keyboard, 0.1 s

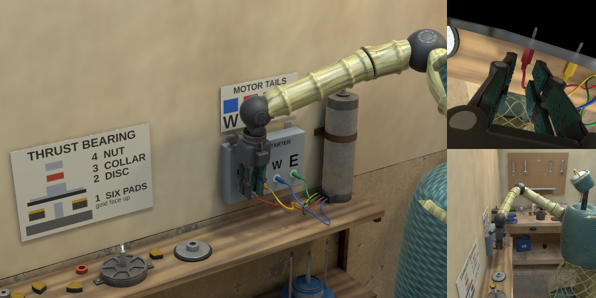R 72 876 1795, -4 100 8, 86 0 52, 24. Camera 1014, 0 39 92, 100 0 0

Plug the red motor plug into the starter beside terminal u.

> d4 r13 s5 i1 j2 z9
